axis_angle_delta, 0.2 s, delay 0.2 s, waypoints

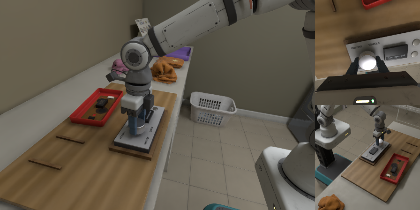R 613 46 929, 0 0 -100, -11 -99 0, 50. Camera 478 432 1258, 17 -84 -52, -97 -24 7

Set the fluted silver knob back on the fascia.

position: 0.0 0.0 -0.7; rotation: 0.00 0.38 -0.92 0.2; gripper: 4.0
